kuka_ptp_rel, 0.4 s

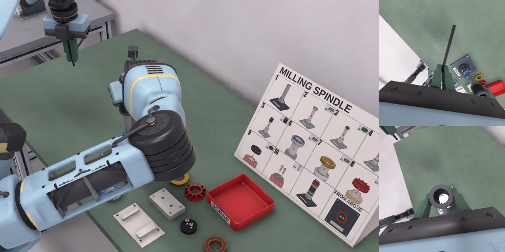R joints 139 27 -109 99 -66 39 -12, 539 18 220, 17 62 -77, 97 -26 0, 49. L joints 147 43 -103 102 111 -92 98, 496 216 272, 1 0 -100, 66 -75 1, 4. Torso joints 387. Base. Camera -9 -892 1006, 49 59 -64, 77 -64 1

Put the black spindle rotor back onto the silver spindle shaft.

R: PTP_REL {A1 -4.25, A2 -0.68, A3 -2.97, A4 0.26, A5 -4.84, A6 -4.79, A7 0.92}
R: GRIP(39.2)
L: GRIP(0.0)
